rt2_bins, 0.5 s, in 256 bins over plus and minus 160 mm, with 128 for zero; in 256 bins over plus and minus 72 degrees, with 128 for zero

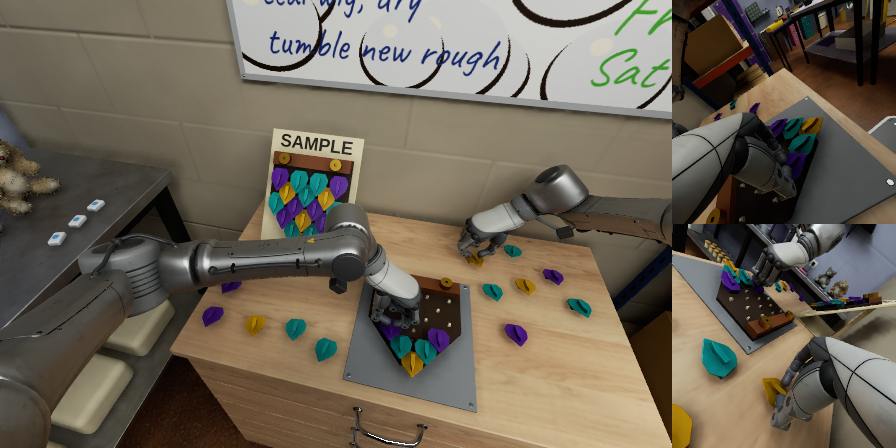R 696 -280 21, 5 6 -100, -14 99 5, 5, tips 17 35 122, 19 66 123, 7 47 80, -11 44 71. L 484 -71 37, -9 5 -99, 13 99 3, 0, tips 18 -41 122, 19 -60 123, 7 -49 67, -12 -47 60. Base. Camera 139 6 636, 72 7 -69, 9 -100 0

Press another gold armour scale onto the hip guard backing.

0 128 128 127 128 128 128 243 128 128 128 128 128 128 128 128 128 128 128 128 128 128 127 128 128 128 255 128 128 128 128 128 128 128 128 128 128 128 128 128 128 128
